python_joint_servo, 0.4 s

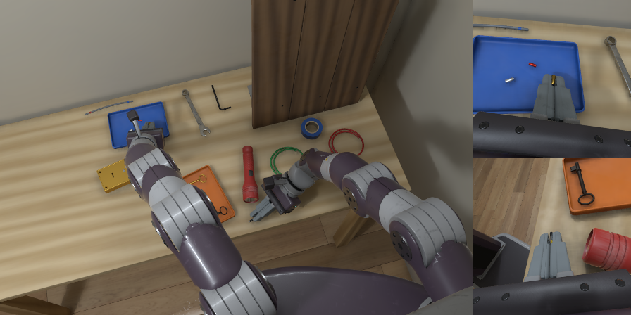R joints -32 79 38 33 -117 -57 -144, 339 179 19, -45 59 -67, 80 60 -1, 5. L joints 40 80 32 40 126 26 31, 571 514 30, 73 15 -67, 20 -98 0, 5. Torso joints 800. Base. Camera -28 159 1255, 39 7 -92, 10 -99 -3
right.servo_j([-0.554, 1.387, 0.661, 0.582, -2.049, -0.991, -2.510])
right.gripper.move(0.005)
left.servo_j([0.698, 1.390, 0.553, 0.700, 2.204, 0.456, 0.537])
left.gripper.move(0.005)
torso.move(0.800)
base.move(0.000, 0.000, 0.000)

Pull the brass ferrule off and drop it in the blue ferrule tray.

right.servo_j([-0.553, 1.385, 0.660, 0.583, -2.055, -0.994, -2.507])
right.gripper.move(0.016)
left.servo_j([0.697, 1.381, 0.557, 0.706, 2.204, 0.456, 0.537])
left.gripper.move(0.019)
